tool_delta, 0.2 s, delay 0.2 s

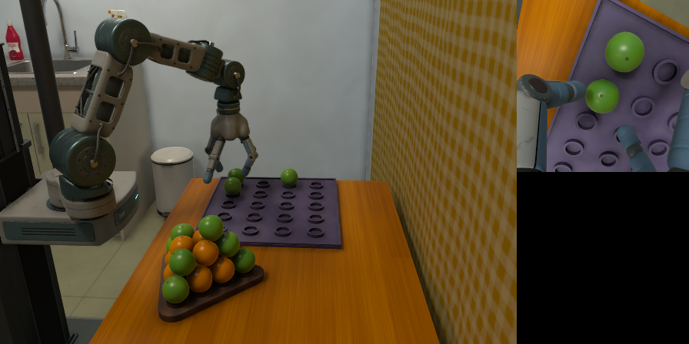R -89 492 1257, 0 100 0, 89 0 -46, 58, tips 0 -39 158, 124 0 139, 0 39 158, -124 0 138. Base. Camera 580, -1 37 93, 100 3 0

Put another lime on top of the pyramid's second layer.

R499500531500500500498t500502500i500500499m500497500r500500500 B500500500
